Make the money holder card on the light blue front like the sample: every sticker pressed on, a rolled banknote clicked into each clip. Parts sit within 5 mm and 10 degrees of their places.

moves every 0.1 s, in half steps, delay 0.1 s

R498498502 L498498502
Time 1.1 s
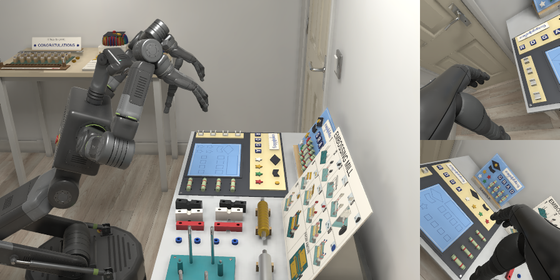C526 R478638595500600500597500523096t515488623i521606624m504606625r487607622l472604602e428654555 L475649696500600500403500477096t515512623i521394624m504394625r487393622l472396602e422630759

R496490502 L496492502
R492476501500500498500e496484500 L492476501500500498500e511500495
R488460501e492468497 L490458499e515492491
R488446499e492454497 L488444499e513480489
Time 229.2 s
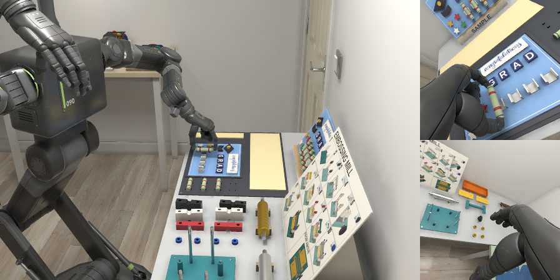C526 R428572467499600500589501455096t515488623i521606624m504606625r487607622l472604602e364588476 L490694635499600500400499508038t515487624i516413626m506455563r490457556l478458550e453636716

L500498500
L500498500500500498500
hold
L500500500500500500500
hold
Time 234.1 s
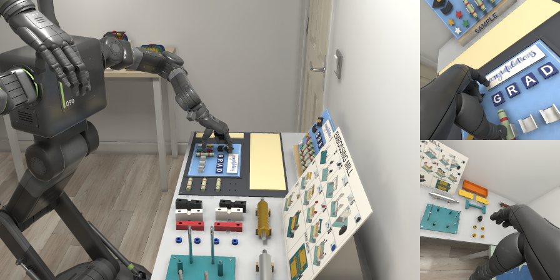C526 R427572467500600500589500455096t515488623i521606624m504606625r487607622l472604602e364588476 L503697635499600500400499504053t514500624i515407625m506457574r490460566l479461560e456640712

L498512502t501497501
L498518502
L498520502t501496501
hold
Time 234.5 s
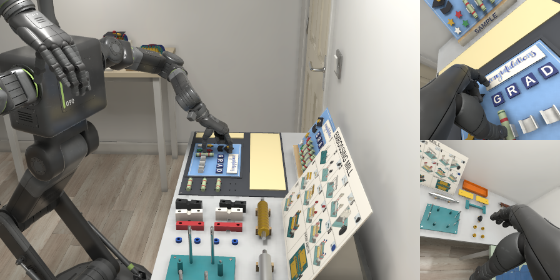C526 R427572467500600500589500455096t515488623i521606624m504606625r487607622l472604602e364588476 L503697635499600500400499504054t514501624i515407625m506457574r490460566l479461560e456640712

Lt502495501
Lt502494501
hold
Lt502493501
L498506504
L498496502t503492501
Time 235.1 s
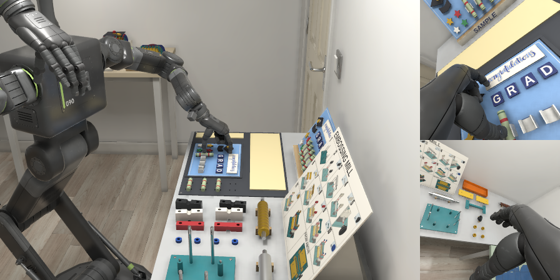C526 R427572467500600500589500455096t515488623i521606624m504606625r487607622l472604602e364588476 L503697635498600500400498504054t514501624i515407625m506457574r490460566l479461560e456640712

L500488502t502493501
L500482500t502496501i500498500
L500478498498508498500t499504500
L499476494498518500500t499506499i500499500
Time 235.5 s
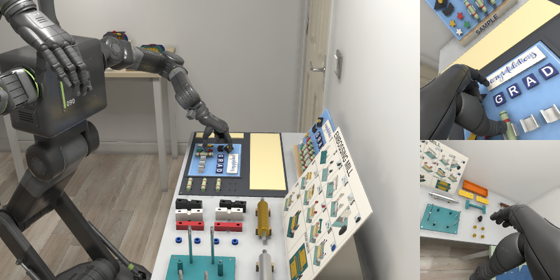C526 R428572468499600500589501455096t515488623i521606624m504606625r487607622l472604602e364588476 L503695635499600500400499504048t517494625i515406625m506457574r490460566l479461560e456639713

L499474486498530502500t498505499
L500476478498538502500
L501482470498540502500
L502490462498542502500t500501500
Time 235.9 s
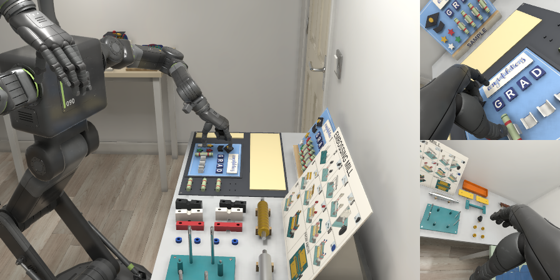C526 R428572468500600500589501455096t515488623i521606624m504606625r487607622l472604602e364588476 L503690631498600499404498528053t515500624i515406625m506457574r490460566l479461560e456634714

L501496454498542504500
L501500448498544504500
L500500444496544504500
L498500439496544502500
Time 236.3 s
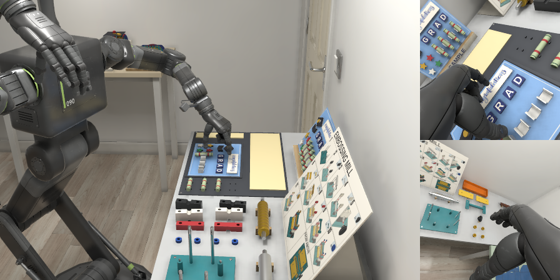C526 R428572467499600500589501455096t515488623i521606624m504606625r487607622l472604602e364588476 L503690621495600498416497555054t515501624i515406625m506457574r490460566l479461560e459637711

L500498438496542502500
L501498434498542502500e531518457
L501498434498542502500
L499498434498542502500
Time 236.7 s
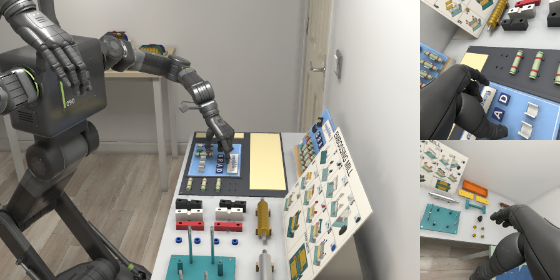C526 R428572467499600500589501455096t515488623i521606624m504606625r487607622l472604602e364588476 L503690608493600498436497577054t515501624i515406625m506457574r490460566l479461560e465641702

L499500436498542504500
L500500438498542504500
L500498442496542502500
L500498446496542502500
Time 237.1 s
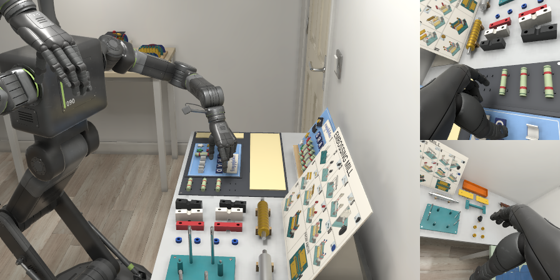C526 R428572467499600500589501455096t515488623i521606624m504606625r487607622l472604602e364588476 L503690597491600499457497590054t515501624i515406625m506457574r490460566l479461560e470644694

L499502454498542502500
L500508458498544502500
L499514466496544502500
L499518474496542504500
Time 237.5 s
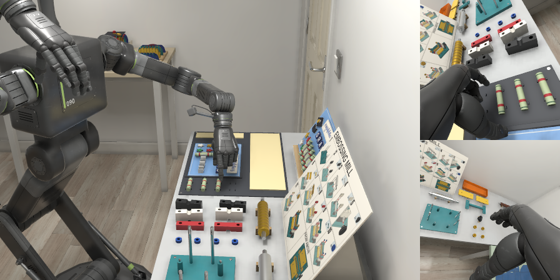C526 R428572467499600500589501455096t515488623i521606624m504606625r487607622l472604602e364588476 L503691587489599500489498599054t515501624i515406625m506457574r490460566l479461560e475647681

L500516484498534502500
L499512490498526502500
L498504496498514500500
L500500500
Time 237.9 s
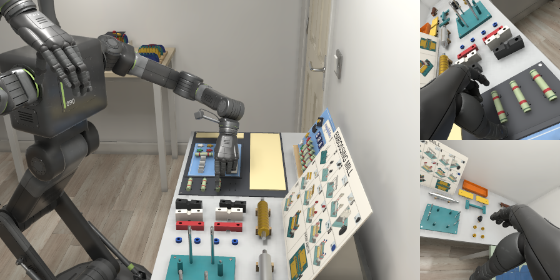C526 R428572467499600500589501455096t515488623i521606624m504606625r487607622l472604602e364588476 L503694584487599501507500600054t515501624i515406625m506457574r490460566l479461560e476648675

hold
L500498502500500500500
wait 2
L498508502
L498518500
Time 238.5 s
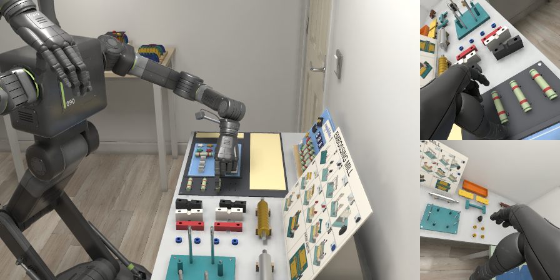C526 R428572467499600500589501455096t515488623i521606624m504606625r487607622l472604602e364588476 L503694584488599501508500600054t515501624i515406625m506457574r490460566l479461560e476648674

L498524500
L500522502
L500518504
L500512504
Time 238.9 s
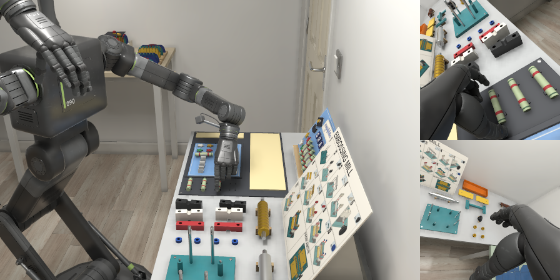C526 R428572467499600500589501455096t515488623i521606624m504606625r487607622l472604602e364588476 L503699583488599501508500600054t515501624i515406625m506457574r490460566l479461560e475650674

L500504502
hold
hold
Lt500497500i500503500
Lt500491500i500509500
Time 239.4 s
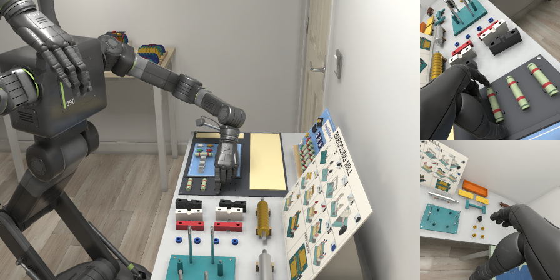C526 R428572467499600500589501455096t515488623i521606624m504606625r487607622l472604602e364588476 L503700583488599501508500600054t515500624i515406625m506457574r490460566l479461560e475650673

Lt500487500i500512500
Lt500488500i500511500
Lt500493500i500506500m500500499r500500499l500500499
Lt501484499i501517499m500500497r500500497l500500498
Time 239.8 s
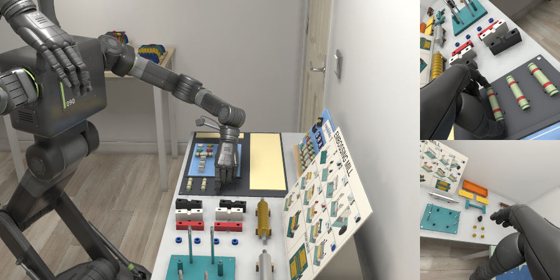C526 R428572467499600500589501455096t515488623i521606624m504606625r487607622l472604602e364588476 L503700583488599501508500600041t515492624i515415625m506457574r490460566l479461560e475650673

Lt501473496i502527496l501500497
Lt502471496i503529496m500500497r500500497
Lt502469495i503530495m500500497r500500497l501499497
Lm500500497
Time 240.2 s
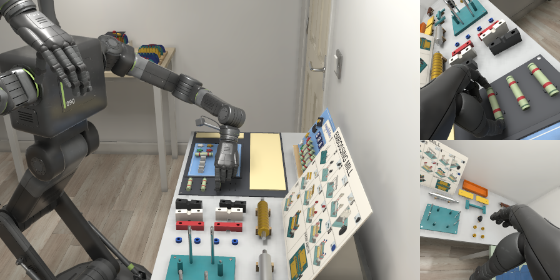C526 R428572467499600500589501455096t515488623i521606624m504606625r487607622l472604602e364588476 L503700583488599501508500600039t515491624i516416626m506457570r491460562l479461556e475650673

Lm500500497r500500497l500500498
Lm500500497r500500497l500500498
hold
Lm500500497r499499497l500499498
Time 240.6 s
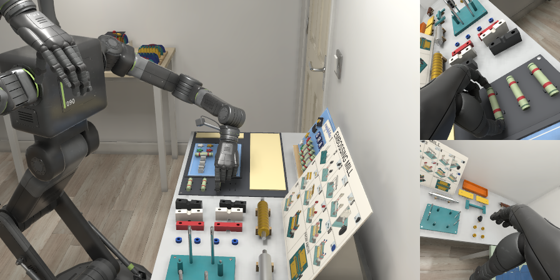C526 R428572467499600500589501455096t515488623i521606624m504606625r487607622l472604602e364588476 L503700583488599501508500600039t515491624i515416625m506457567r491460559l479461554e475650673

hold
L498496502
L498490502m500499498r500499499l500499499
L500480502
L500472504500498500500
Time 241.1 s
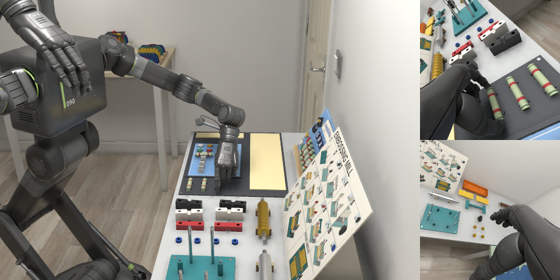C526 R428572467499600500589501455096t515488623i521606624m504606625r487607622l472604602e364588476 L503699583488599501508500600040t515491624i515416625m506456564r490459557l478459552e475650674

L497468508502492500500m500499499r500499499l500499499
L495464512502482498500
L494460517502470498500
L491466525500462498500
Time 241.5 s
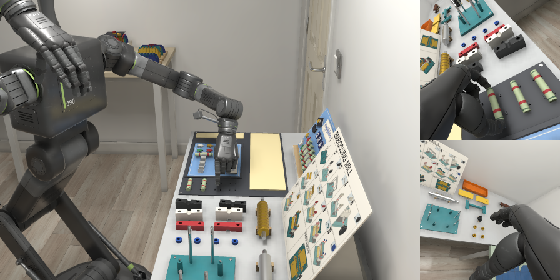C526 R428572467499600500589501455096t515488623i521606624m504606625r487607622l472604602e364588476 L503693585488599501500499600040t515491624i515416625m506455562r490458556l478458551e476648676

L489480531502458498500
L486492537502458496500
L486496541502456496500
L483498547502458498500e478486556
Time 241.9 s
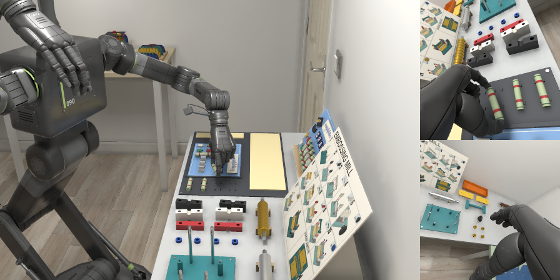C526 R428572467499600500589501455096t515488623i521606624m504606625r487607622l472604602e364588476 L501690592491600500468497595040t515491624i515416625m506455562r490458556l478458551e472645688

L483498551502458498500
L483500552502458498500
L482500554502456496500
L482498556502456496500
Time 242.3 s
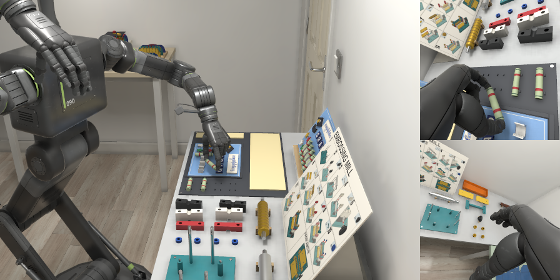C526 R428572467499600500589501455096t515488623i521606624m504606625r487607622l472604602e364588476 L497690602493600498442497582040t515491624i515416625m506455562r490458556l478458551e467643699

L482498556502458498500
L482498556502458498500
L482498554502458498500
L483500552502456498500
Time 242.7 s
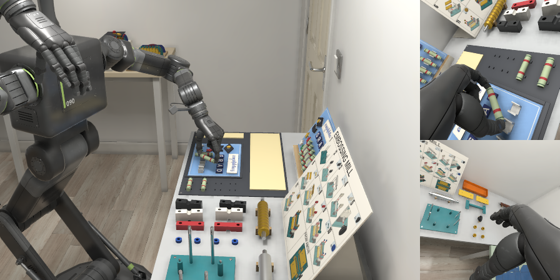C526 R428572467499600500589501455096t515488623i521606624m504606625r487607622l472604602e364588476 L494689611495600498424497565040t515491624i515416625m506455562r490458556l478458551e463641705

L485500549502456498500
L486502543504458496500
L486506537504458496500
L489512533504458498500
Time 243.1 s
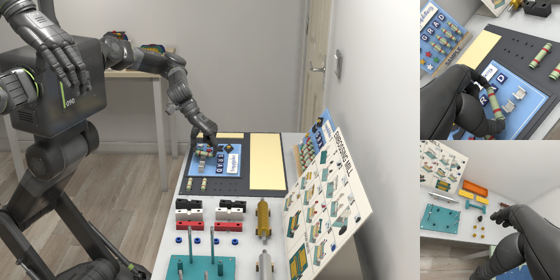C526 R428572467499600500589501455096t515488623i521606624m504606625r487607622l472604602e364588476 L491690621497600499408498540040t515491624i515416625m506455562r490458556l478458551e459640710

L491516527502456498500
L494516519502464498500t503469495r500499500
L495514514502474498500
L499508508502484498500
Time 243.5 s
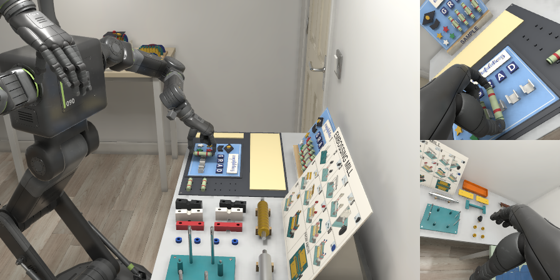C526 R428572467499600500589501455096t515488623i521606624m504606625r487607622l472604602e364588476 L490693626499600499401499512040t515491624i515416625m506455562r490457556l478458551e457645708

L500504504
hold
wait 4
L500500498
hold
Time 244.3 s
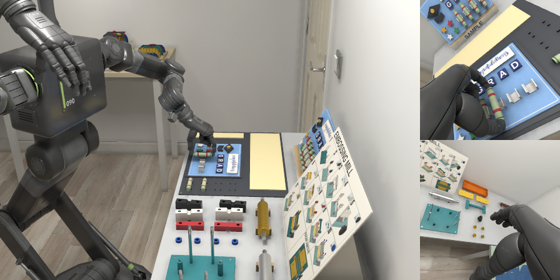C526 R428572467499600500589501455096t515488623i521606624m504606625r487607622l472604602e364588476 L490694626500600500400500509040t515491625i515416625m506455562r490457556l478458551e457646708

hold
hold
L500504502500498500500
L500512502500496500500
L498518502500496500500
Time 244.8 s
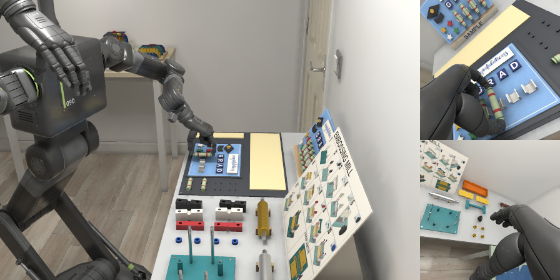C526 R428572467499600500589501455096t515488623i521606624m504606625r487607622l472604602e364588476 L490694626500600500400500509040t515491625i515416625m506455562r490457556l478458551e457646707

L500518502e500502500
L500516502
L502512500
L500512500
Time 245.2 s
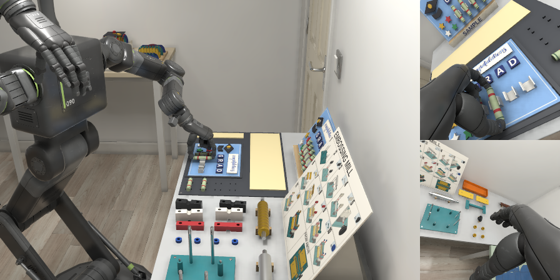C526 R428572467499600500589501455096t515488623i521606624m504606625r487607622l472604602e364588476 L489698626500600500400500507040t515491625i515416625m506455562r490457556l478458551e457648707

L500514500
L500516502
L500518502
L500518502
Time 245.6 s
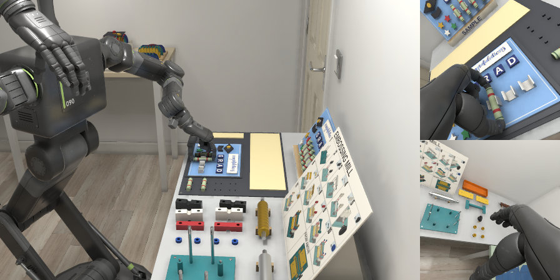C526 R427572467500600500589500455096t515488623i521606624m504606625r487607622l472604602e364588476 L490699626501600500400501507040t515491624i515416625m506455562r490457556l478458551e456648707

hold
L500510502
L500502502
L500500502
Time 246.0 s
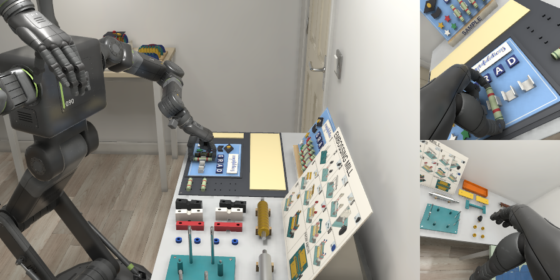C526 R427572467500600500589500455096t515488623i521606624m504606625r487607622l472604602e364588476 L490699626500600500400500507040t515490624i515416625m506455562r490457556l478458551e456648707

L500498502t501477497i502523497
Lt500492500i500508500
Lt500501500i500499500
Lt500501500i500499500
Lt500502500i500498500
Lt500502500i500498500
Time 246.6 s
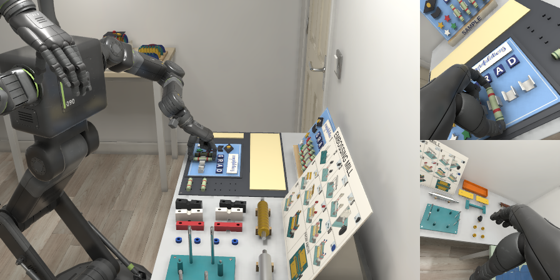C526 R427572467499600500589501455096t515488623i521606624m504606625r487607622l472604602e364588476 L489699626500600500400500507044t515493624i515413625m506455562r490457556l478458551e456648707

Lt500506500i500495500m500501502r500501501l500501501
Lt500506500i500494500m500501505r500501502
L500498500i500496500m500501506r500502506l501502505
Lt500502500i500499500m500500506r500501504l501501503
L500496500m500500506r500502504l501501506
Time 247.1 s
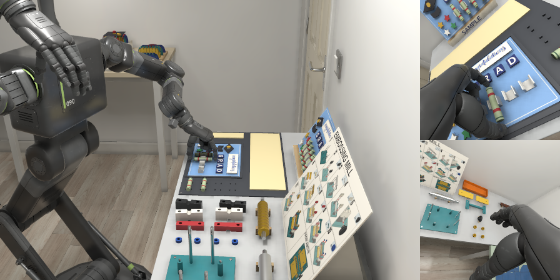C526 R428572467499600500589501455096t515488623i521606624m504606625r487607622l472604602e364588476 L489699626500600500400500507052t515499625i515407625m506456567r490458558l478459552e456648707

L500484500m500500505r500502503
L502474500m500501504r500502503l500501504
L516474502r500500502l500500502
L530486501m500500501r500500502l500500501
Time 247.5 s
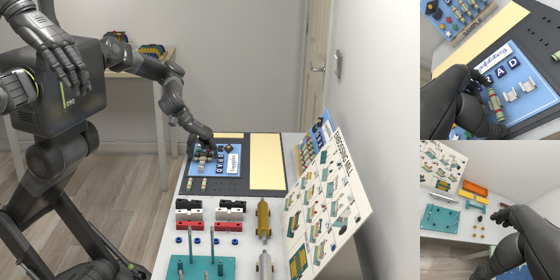C526 R428572467499600500589501455096t515488623i521606624m504606625r487607622l472604602e364588476 L490696626500600500400500507052t515499625i515408625m506457574r490461564l479461559e457647707

L548494501r500499501
L556498500r500499501
L550502499r500499501
L534504499
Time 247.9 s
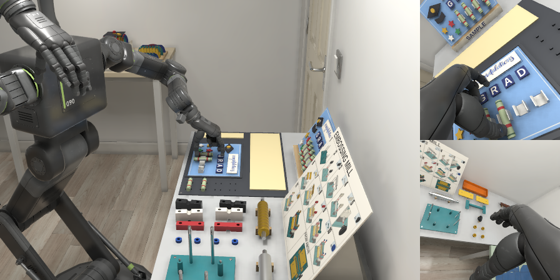C526 R428572467499600500589501455096t515488623i521606624m504606625r487607622l472604602e364588476 L499695626500600500400499507052t515499625i515408625m506456574r491460565l479461559e459646706

L518508500
L506510501
L500518500
L498524502
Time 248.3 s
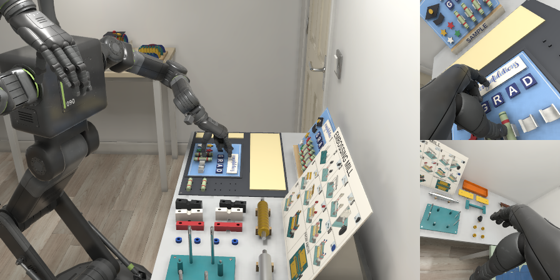C526 R428572467499600500589501455096t515488623i521606624m504606625r487607622l472604602e364588476 L502696626500600500400500507052t515499625i515408625m506456574r491460566l479461559e459647705

L498524502t501499500
L496524504
Lt502497500
hold
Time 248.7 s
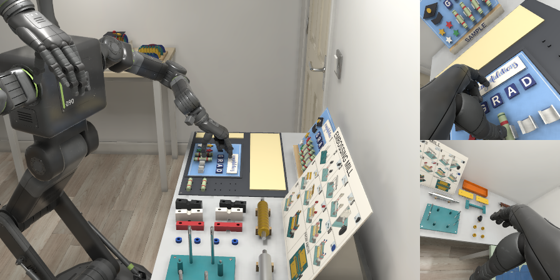C526 R427572467500600500589500455096t515488623i521606624m504606625r487607622l472604602e364588476 L503697625499600500400499507054t514501624i515408625m506456574r491460566l479461559e459647705

Lt502496501
L496514504t503496501
L498500504t503496501
L498490502t503496501e502492504
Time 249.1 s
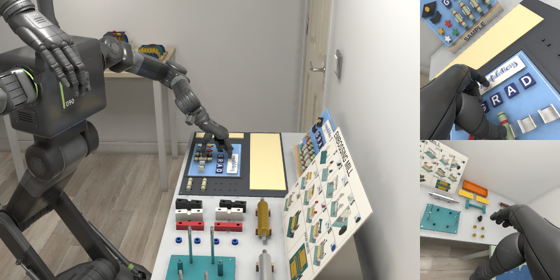C526 R427572467500600500589500455096t515488623i521606624m504606625r487607622l472604602e364588476 L502697625497600500400497507052t514499624i515408625m506456574r491460566l479461559e459647705

L500484500
L500480498498502496500t500502500i500498500
L498478498498510498500t499504500
L497476492498520500500
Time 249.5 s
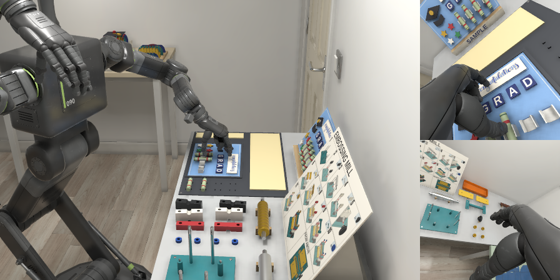C526 R428572467499600500589501455096t515488623i521606624m504606625r487607622l472604602e364588476 L502694625499600500400499509052t516498625i515406625m506456574r491460566l479461559e460645706

L495474487498532502500
L494480479498540504500
L493488475498542504500
L491494467498542502500
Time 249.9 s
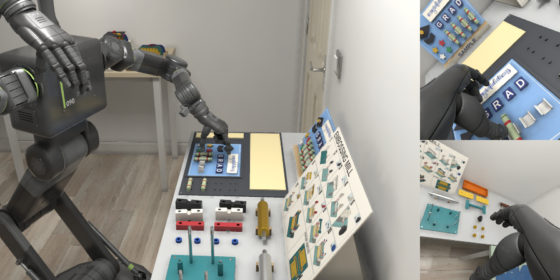C526 R428572467499600500589501455096t515488623i521606624m504606625r487607622l472604602e364588476 L501690621498600499406498533054t515501625i515406625m506456574r491460566l479461559e460641708

L490498463498542502500
L488498457496544504500
L487498454496544504500
L487500450496542504500
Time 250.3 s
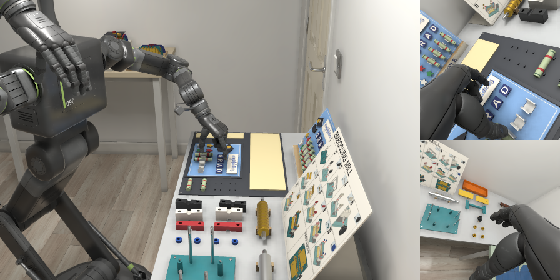C526 R428572467499600500589501455096t515488623i521606624m504606625r487607622l472604602e364588476 L499690614496600498417497556054t515501625i515406625m506456574r491460566l479461559e462641707

L485500448498542502500
L485500448498542502500
L485498448498542502500
L485498448496544504500
